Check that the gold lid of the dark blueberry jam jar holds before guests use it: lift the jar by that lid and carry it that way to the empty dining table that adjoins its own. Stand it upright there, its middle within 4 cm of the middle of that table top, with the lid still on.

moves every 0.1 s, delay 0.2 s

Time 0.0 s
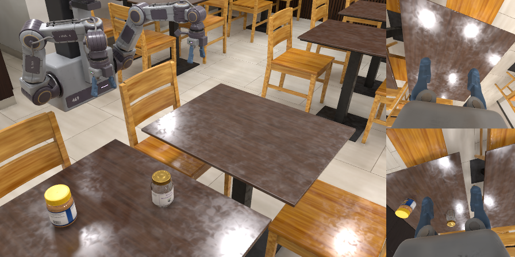C533 R420642538500600500561500579072e364593551 L504639606500600500561500579072e444599638

hold
B501500497
B502499488
B504497476
B506495464
B508493453
B510492443
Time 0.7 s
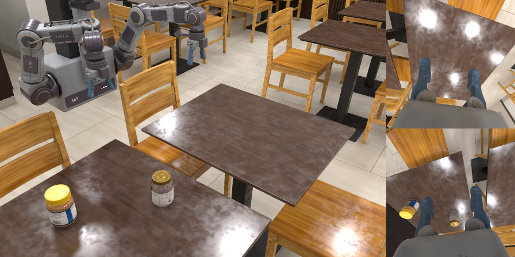C533 R416642533500600500566500575072e360593550 L504639596500600500566500575072e446599632

B511492434
B512491428
B513490423
B514489421
B514489420
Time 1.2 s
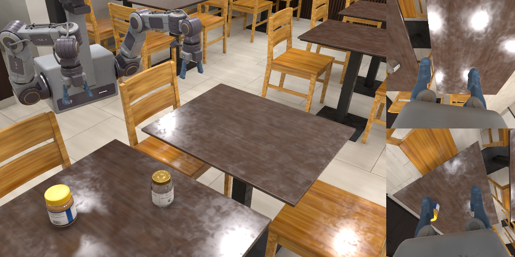C533 R393642516500600500584500554072e346593547 L495639553500600500584500554072e449599606

B513490421
B512490424
B512491430
B511492437
B509493445
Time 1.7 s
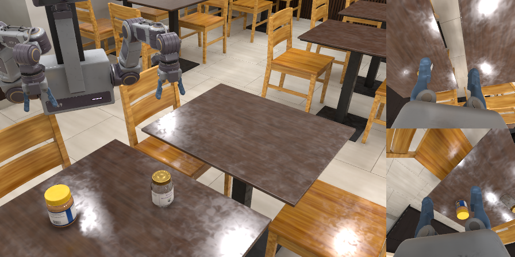C533 R366642505500600500596500529072e329593549 L474639513500600500596500529072e445599576

B508494455
B506495466
B504497478
hold
hold
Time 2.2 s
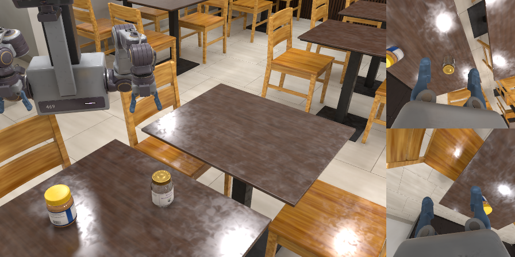C533 R353642503500600500599500517072e321593552 L461639497500600500599500517072e439599561

hold
hold
hold
L504507493498499499500
L508516484495497499500
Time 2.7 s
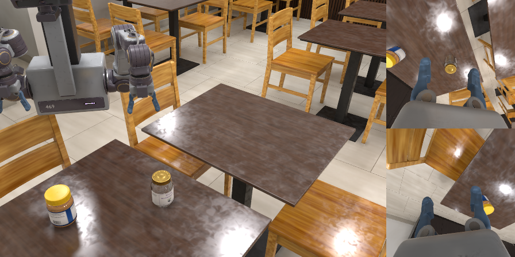C533 R353642503500600500599500517072e321593552 L461639497500600500599500517072e439599561

L513527473490495497500
L517534466486493496500
L520539461484491495500
L521541459482490495500
L520543460482490495500
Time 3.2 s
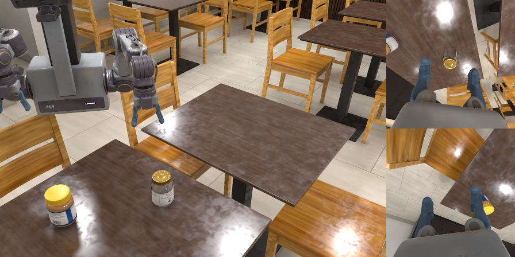C533 R353642503500600500599500517072e321593552 L468651484505599484597499526072e441602557

L518544464483491496500
L514540471488494497500
L510533479492496498500
L505521487
L502511494
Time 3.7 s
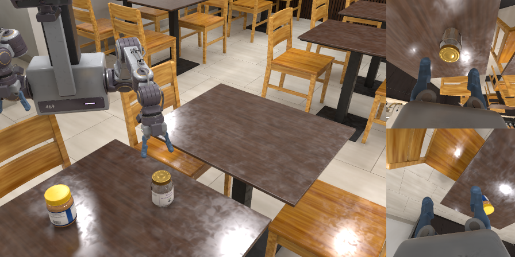C533 R353642503500600500599500517072e321593552 L474668471512594468593500536072e444609550

hold
L500501499
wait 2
L500500500
L500502500
L501509496
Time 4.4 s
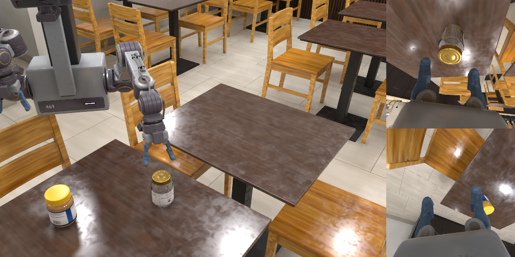C533 R353642503500600500599500517072e321593552 L474670470513593467593500536072e444610548

L502518491
L503527487500501500500
L503533486
L503529488
L503522492
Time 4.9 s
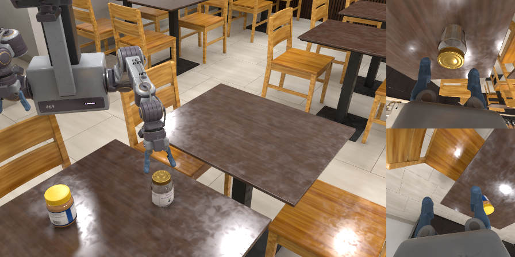C533 R353642503500600500599500517072e321593552 L475678466512594467594500535072e446615544

L502512496
L501505498
hold
L500500500500500500474
hold
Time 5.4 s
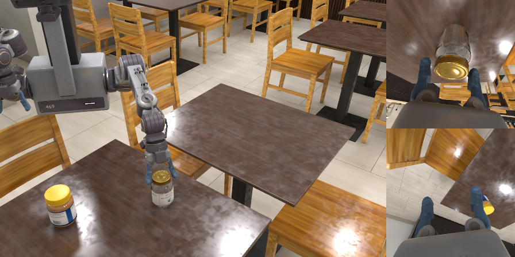C533 R353642503500600500599500517072e321593552 L476684464512593467594500535072e447619542

hold
hold
hold
hold
hold
hold
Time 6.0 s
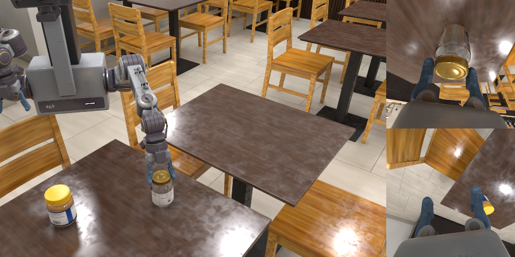C533 R353642503500600500599500517072e321593552 L476684464512593467594500535061e447619542

L499499500
L499495500
L500489500
L500479499
L501472499
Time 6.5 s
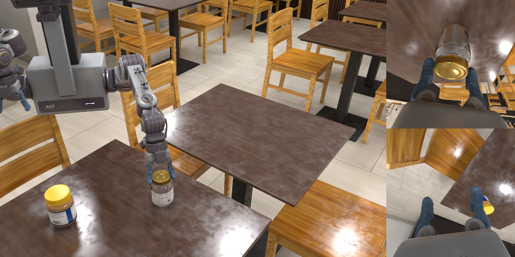C533 R353642503500600500599500517072e321593552 L476683464512594467594500535061e447619542

L500469500
L500473500
L500482500
hold
hold
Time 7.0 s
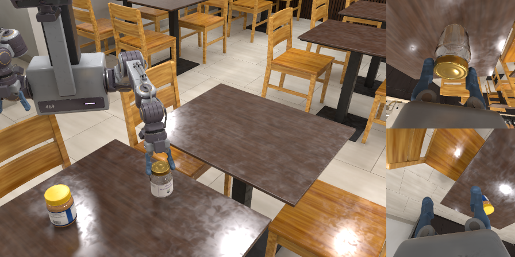C533 R353642503500600500599500517072e321593552 L476672464512594467594500535061e446616543

hold
hold
L507500509500498500500
L515500519500496500500
L525499531500493500500
L531499539500491500500
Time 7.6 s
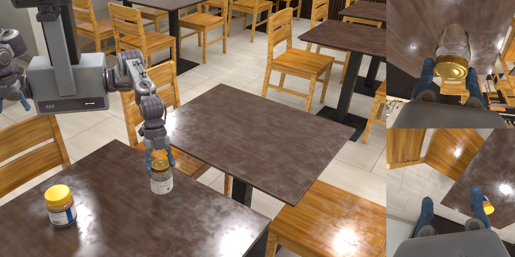C533 R353642503500600500599500517072e321593552 L478671466513593467593500537061e446614545

L537499546500489500500
L540499550500487500500
L542499553501485500500
L543499554501484500500
L543499554501484500500
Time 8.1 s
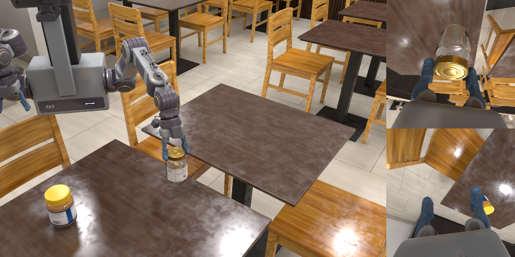C533 R353642503500600500599500517072e321593552 L491671483518593468587501550061e451606557

L543499554501484500500
L543499554500483500500
L543499554500483500500
L544499554500482500500
L544499554501482500500
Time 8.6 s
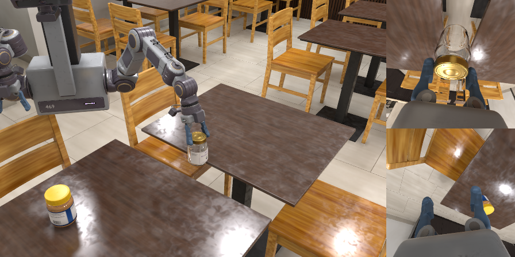C533 R353642503500600500599500517072e321593552 L511671509525593474571501571061e456601568

L543498554501482499500
L543498554501482499500
L543498554500483499500
L543499554500483500500
L543499554500483500500
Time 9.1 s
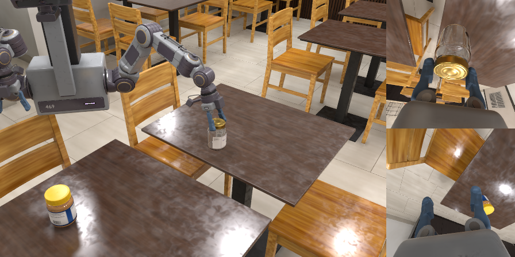C533 R353642503500600500599500517072e321593552 L530670532531593482550500587061e462602576

L543499554501483500500
L543498554501484499500
L543499554501485499500
L542500554500486499500
L542504553500487499500
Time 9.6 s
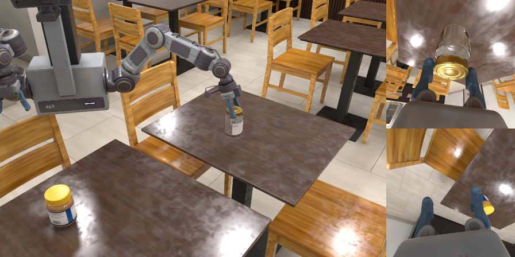C533 R353642503500600500599500517072e321593552 L548670555534594490528500596061e470606582

L537514546500489499500
L530524538500492499500
L520530525500495499500
L511530514
L505523506
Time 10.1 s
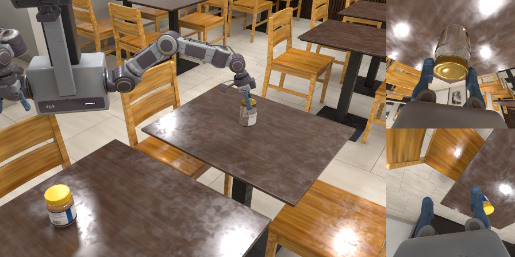C533 R353642503500600500599500517072e321593552 L562676573535593495514500599061e480616587

L502515501
L501507500
hold
hold
L500501499500500500511
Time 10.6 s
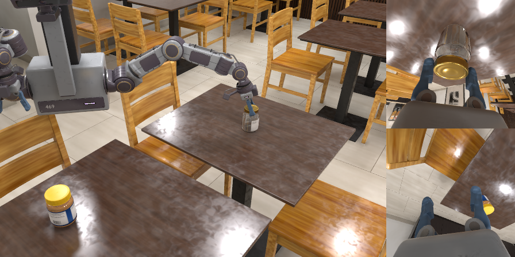C533 R353642503500600500599500517072e321593552 L564684575536593495513500599061e482619588

hold
hold
hold
hold
hold
L500499501
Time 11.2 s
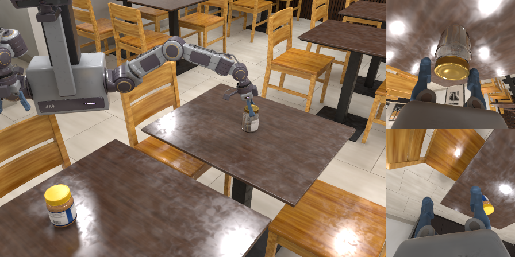C533 R353642503500600500599500517072e321593552 L564684575536593495513500599072e482619588

L497494501
L494486501
L490473501
L486462502
L483453503
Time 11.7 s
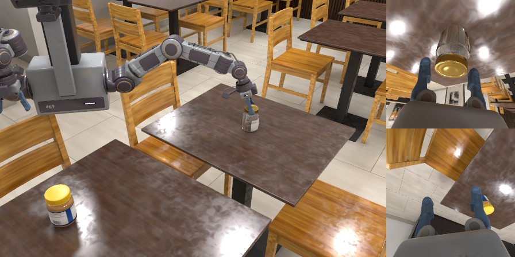C533 R353642503500600500599500517072e321593552 L562680575536593495513500599072e480616588

L481450503
L483455502
L486464502
L492478501
L496490501
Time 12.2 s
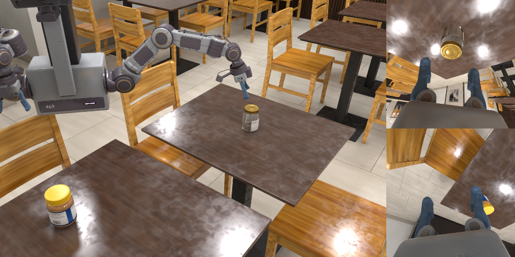C533 R353642503500600500599500517072e321593552 L555660576536593495513500599072e471606589

hold
hold
hold
hold
hold
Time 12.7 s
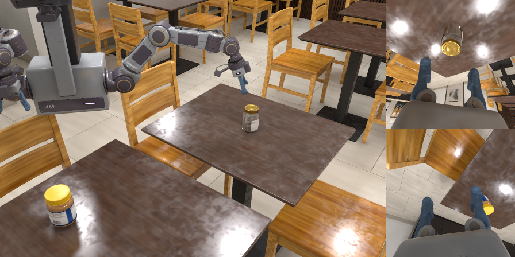C533 R353642503500600500599500517072e321593552 L554658577536593495513500599072e470605589

hold
hold
hold
hold
hold
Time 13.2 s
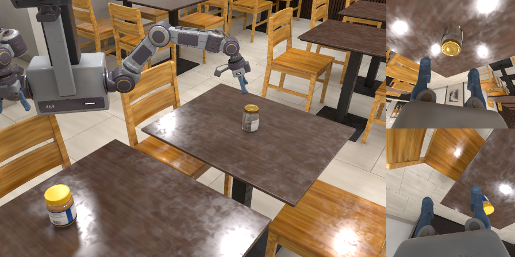C533 R353642503500600500599500517072e321593552 L554658577536593495513500599072e470605589

done
